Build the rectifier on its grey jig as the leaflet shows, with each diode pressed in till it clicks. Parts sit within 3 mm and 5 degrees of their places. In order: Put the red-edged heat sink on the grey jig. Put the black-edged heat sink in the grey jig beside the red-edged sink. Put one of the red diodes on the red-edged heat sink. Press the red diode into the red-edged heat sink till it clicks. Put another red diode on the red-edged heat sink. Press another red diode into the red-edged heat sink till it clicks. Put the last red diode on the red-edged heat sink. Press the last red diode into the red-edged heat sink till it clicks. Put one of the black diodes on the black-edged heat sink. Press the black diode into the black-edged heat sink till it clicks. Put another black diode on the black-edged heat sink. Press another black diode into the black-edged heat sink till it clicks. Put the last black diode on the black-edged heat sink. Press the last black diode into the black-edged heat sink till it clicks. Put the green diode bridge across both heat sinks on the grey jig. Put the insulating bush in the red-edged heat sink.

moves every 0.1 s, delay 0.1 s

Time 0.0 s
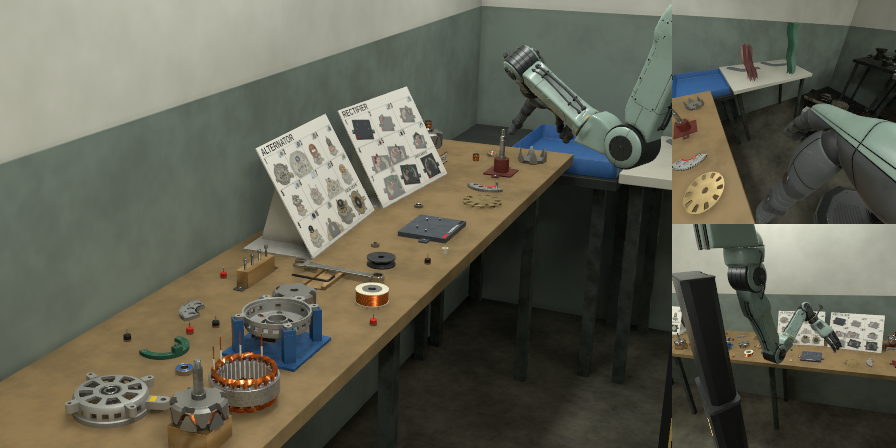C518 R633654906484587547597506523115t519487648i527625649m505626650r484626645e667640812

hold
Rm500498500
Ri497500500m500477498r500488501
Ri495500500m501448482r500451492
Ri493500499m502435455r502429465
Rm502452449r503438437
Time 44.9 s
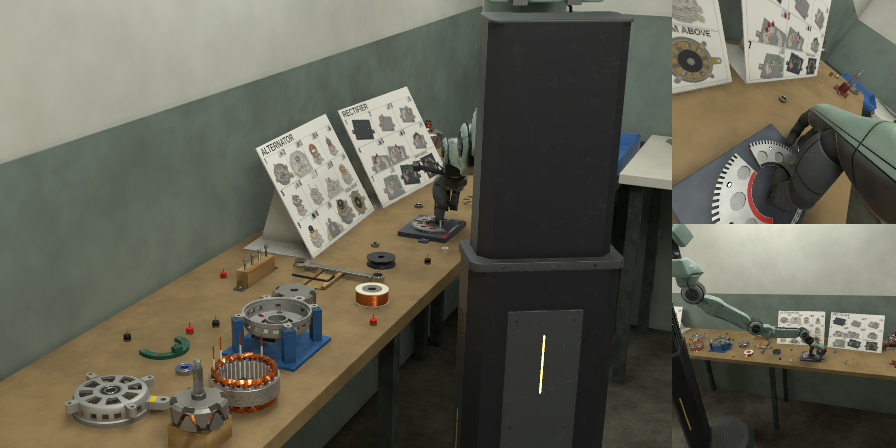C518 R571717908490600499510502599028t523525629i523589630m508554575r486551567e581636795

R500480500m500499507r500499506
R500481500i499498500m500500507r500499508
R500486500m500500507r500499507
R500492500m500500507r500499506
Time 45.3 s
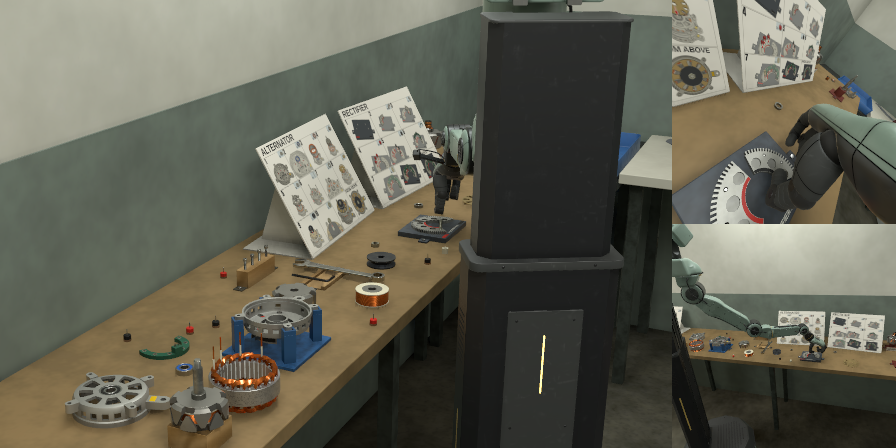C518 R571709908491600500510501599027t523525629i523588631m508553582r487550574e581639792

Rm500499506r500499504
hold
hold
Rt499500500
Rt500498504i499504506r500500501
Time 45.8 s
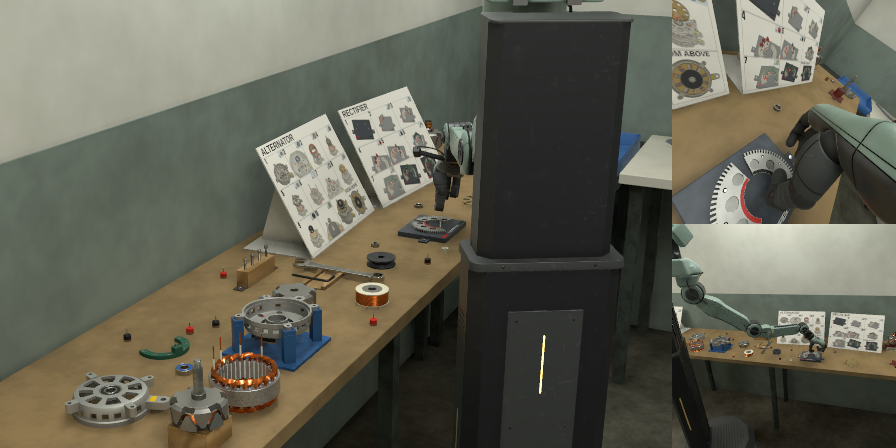C518 R571708908490600499510502599026t523525629i522587630m508552589r487549579e581639792

Rt500489514i498516516
Rt500476519i497529518
Rt499468514i499531511
Rt499475505
Rt498487500i501508499
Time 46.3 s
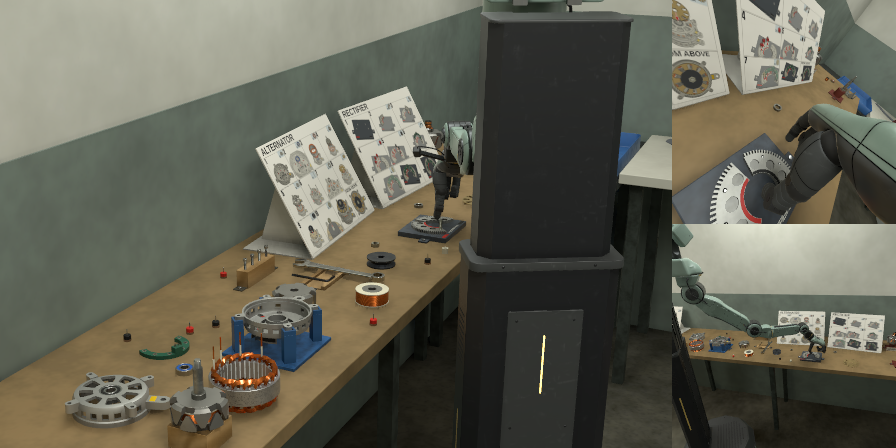C518 R571708908490600499510502599063t522502648i519617649m508552589r487549580e581639792

Rt498495499
Rt498497499
hold
hold
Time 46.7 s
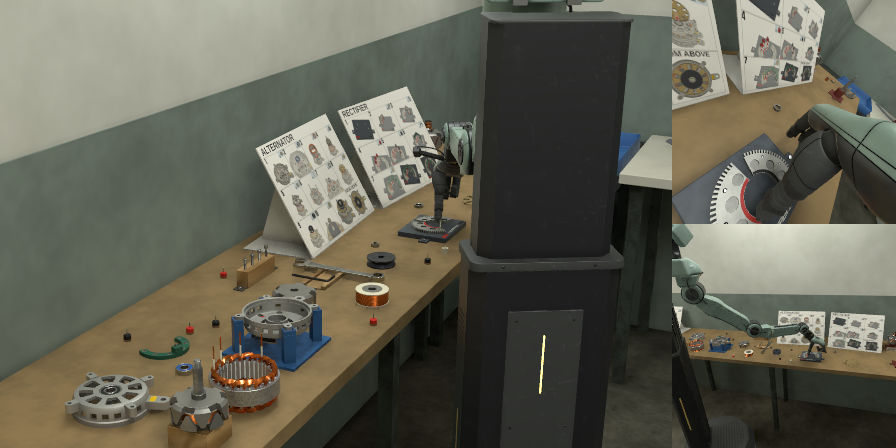C518 R571708908490600499510502599080t520488648i520622649m508552589r487549580e581639792

hold
R497497498t500508502i500496501
R494493496500500501500t500512502i500493501
R488492491t500514501i500490500
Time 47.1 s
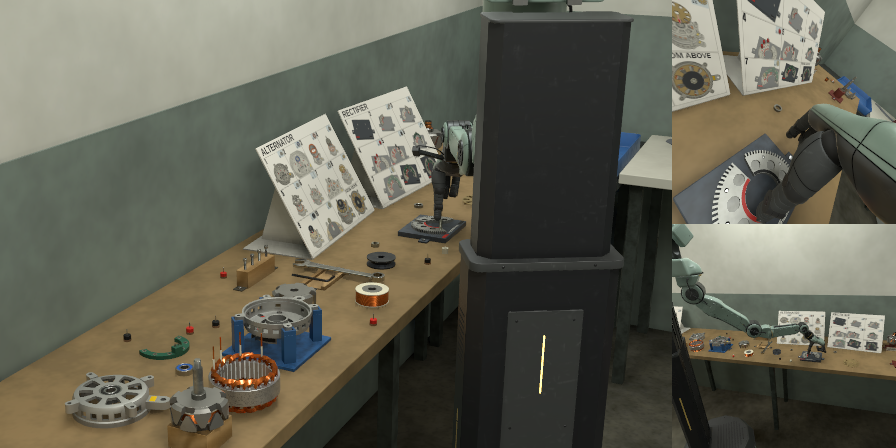C518 R570707907490600500510501599076t520491648i520619650m508552589r487549580e581640792

R480493484t500511500i500494499
R473494477500501501500t500509499
R468495472500501502500t500509500i500496499
R465496467500501502500t500510500i500493500
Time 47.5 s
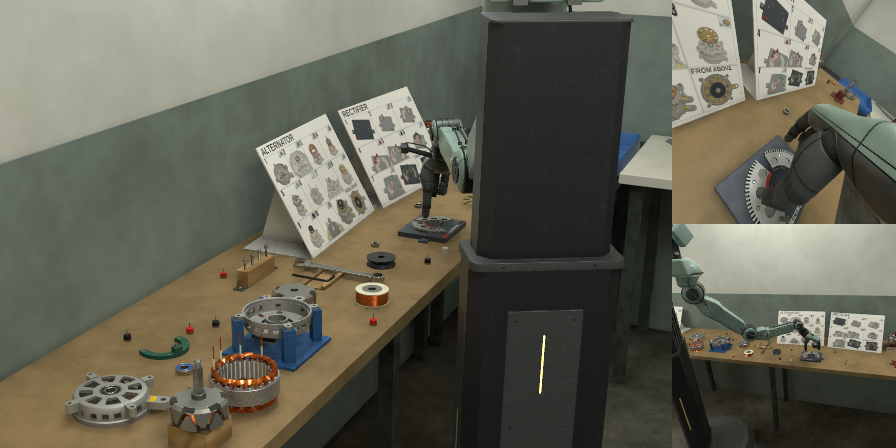C518 R560703899489599500511501599056t520505649i520610650m508552589r487549580e578647784

R463497464500501502500t500511500i500490500
R463498461500501503500t500510500i500489500
R464497460500501503500t500510500i500489500
R466498459499501503500t500509500i500489500
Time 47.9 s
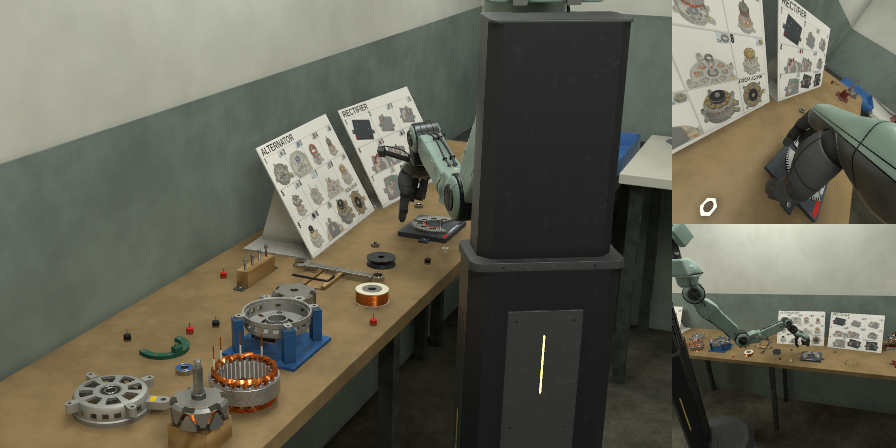C518 R544702883485599502513500599038t520518649i520598650m508552589r487549580e573658770

R468499458499501503500t500509500i500489500
R469499456500501504500t500509500i500489500
R471499455500501504500t500498500i500499500
R473499454500501503500t500506499i500492499m500500499r500500498
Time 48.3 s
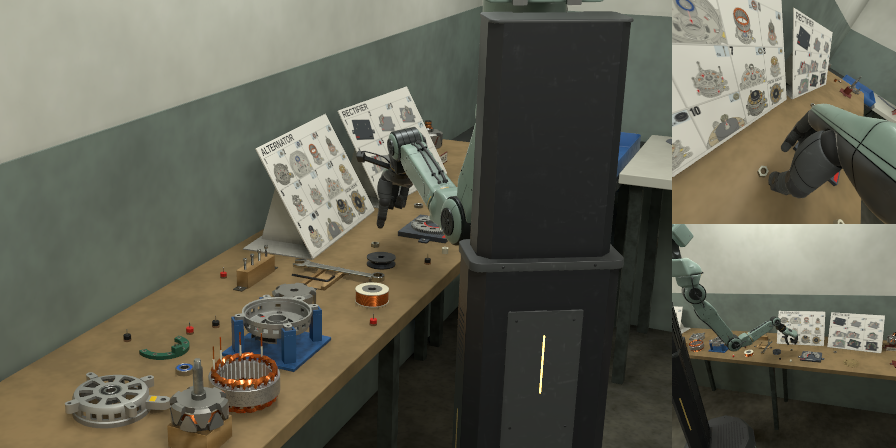C518 R530701864480598503515500599021t519528649i520585650m508552589r487549580e570665755

R475500453500501503500t500500499i500497500m500500501r500499500
R477500452500501504500t500504500i500495500
R479500451500502504500t500503500i500498500r500500501
R481500450500502504500
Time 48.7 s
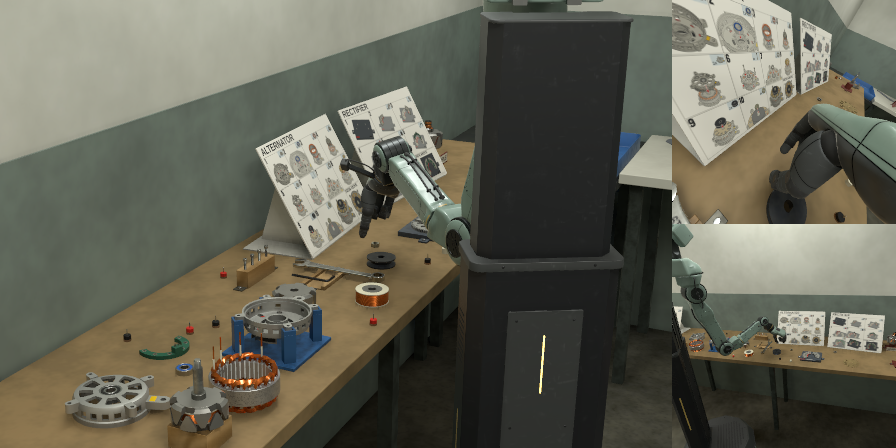C518 R519700843476597505517499598018t520530648i520581650m508552590r487548580e571671739

R484501449500501504500t500504499i500494499m500500499
R487501448500501504500t501512497i502485496m500500497r500500497
R488501447500501503500t500499500i499500500m500501500r500499500
R491501447500501503500t500504499i500497499m500500499r500500499
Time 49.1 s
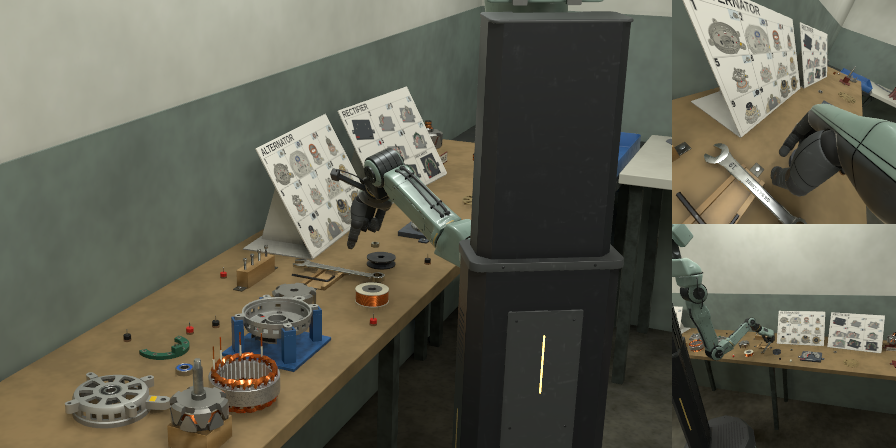C518 R512700820470595508520498598005t520538647i522571648m508552588r487549578e577674724

R494501447500501504500t499494502i499509502m500500502r500500502
R497502447500501504500i499505501
R499502446500501503500r500500501
R502502446500501503500
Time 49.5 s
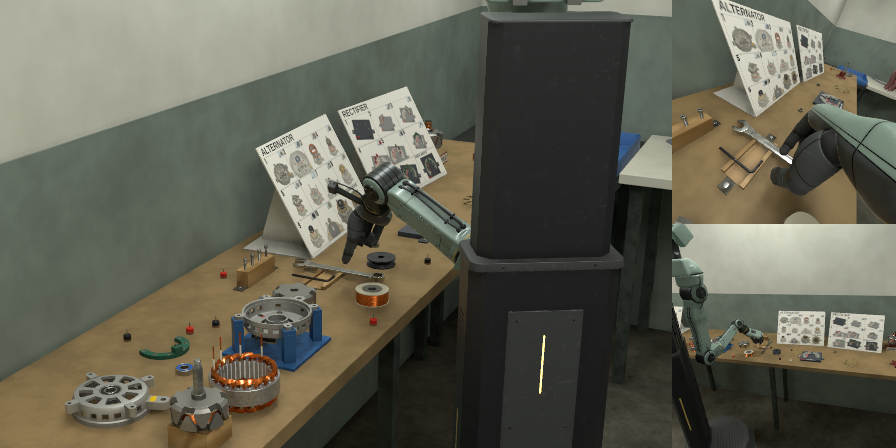C518 R510700797466594510523498597013t519533648i521579650m508552590r487548580e589675711

R505503447500501504500
R508504450499501503500
R510503453499501502500
R511504458499500502500
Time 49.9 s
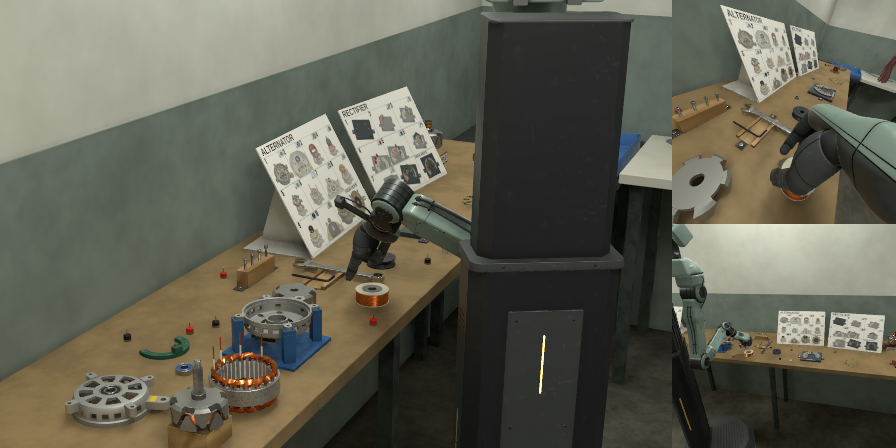C518 R512701774462592512525498597014t519532649i520579650m508552590r487548580e605672705

R512504462499500502500
R513504464500500502500
R514505466
R515506469499500501500
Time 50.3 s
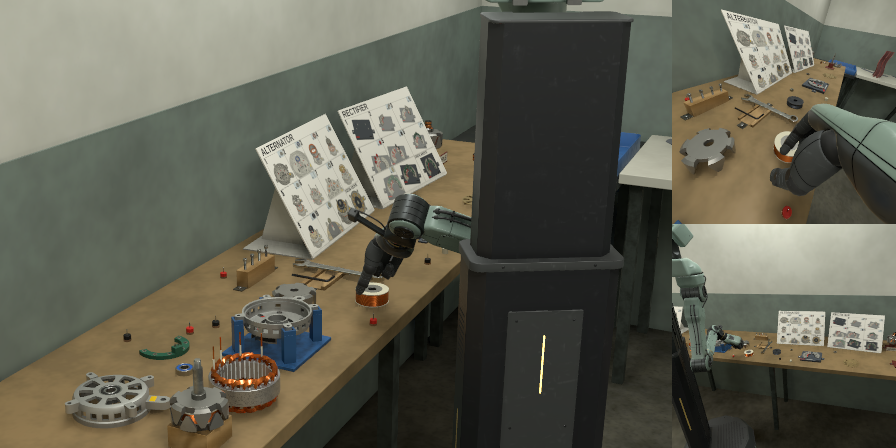C518 R518702757460590514526497596014t519532649i520579650m508552590r487548580e620668710

R515506472
R514507476499500501500
R511507482
R508507488
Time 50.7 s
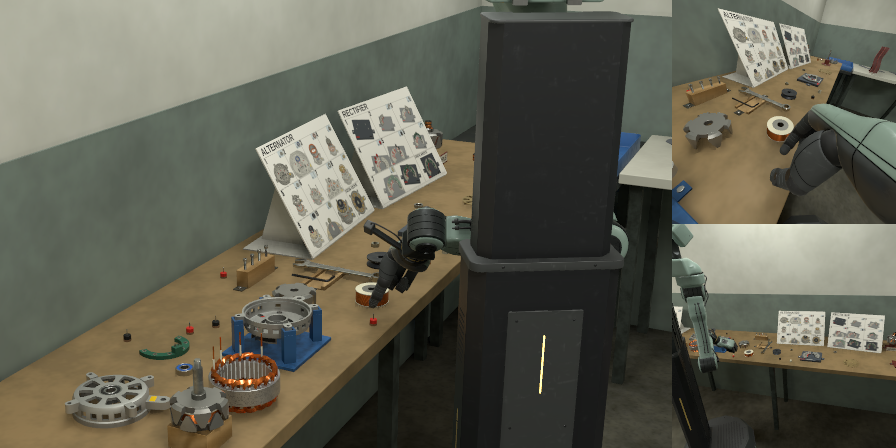C518 R524704747458590514527498596014t519532649i520579650m508552590r487548580e627665722

R504507493
R501505496500500500500
hold
hold
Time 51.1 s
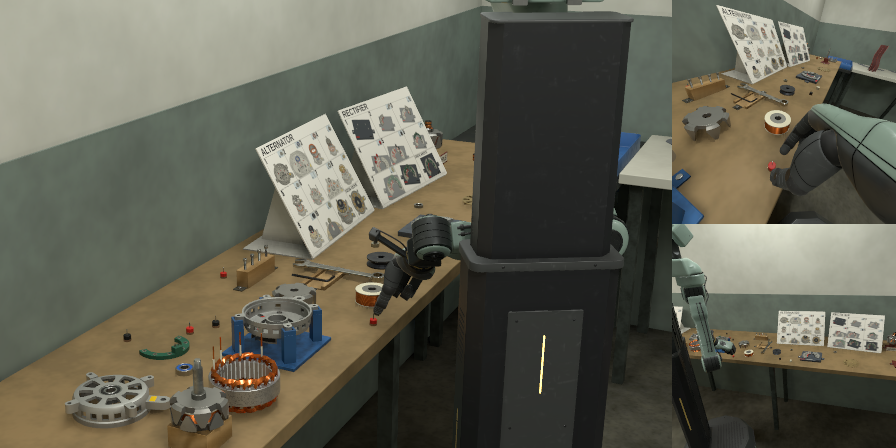C518 R526706743458589514527498596014t519532649i520579650m508552590r487548580e628664726

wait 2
R498504502
R495508505500500499500
R493512507
R494515506
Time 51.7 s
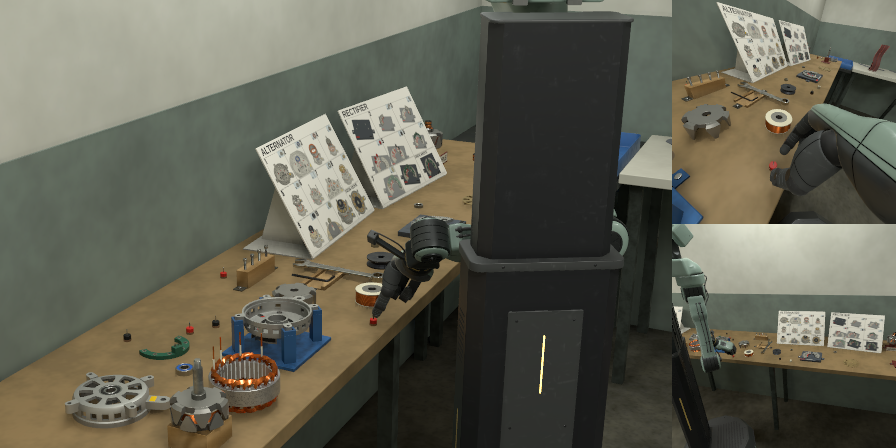C518 R525708744458590514527498596014t519532649i520579650m508552590r487548580e628665725

R497515504
R499512501
R500508500
R500504500
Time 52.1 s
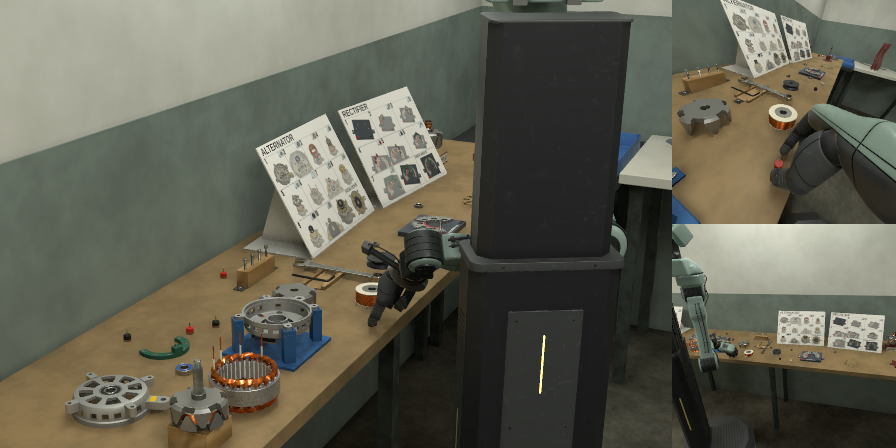C518 R523714746459590514527498596014t519532649i520579650m508552590r487548580e627665722

hold
hold
Rt500504500i500497500
Rt500505500i501496500
Rt500505500i501496500
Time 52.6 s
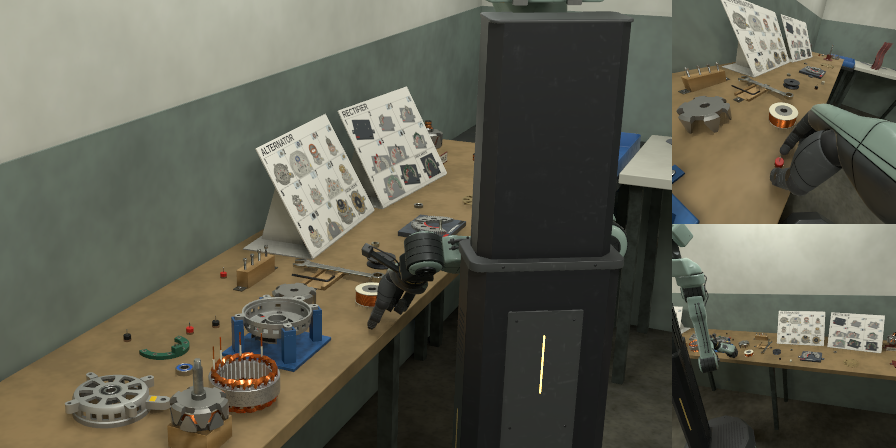C518 R523715746458590514527498596014t520533649i520579650m508552590r487548580e627665722

Rt500505500i501495500
Rt499505500i500496500
Rt499505500i500496500
Rt499505500i500496500
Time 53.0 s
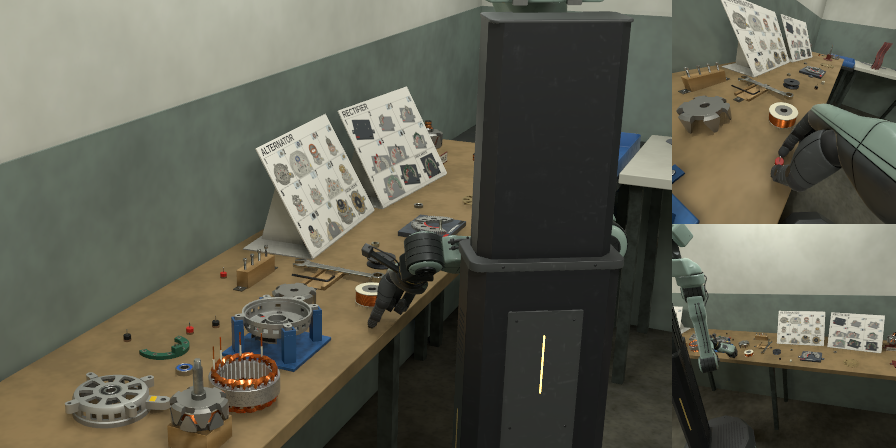C518 R523715746458590514527498596005t520538649i521573650m508552590r487548580e627665722

Rt499501499i500495500
Rt499504499i500497499m500500499r500500499
Rt500508497i501494497m500500496r500500497
R500499500t500509497i501494497r500500496
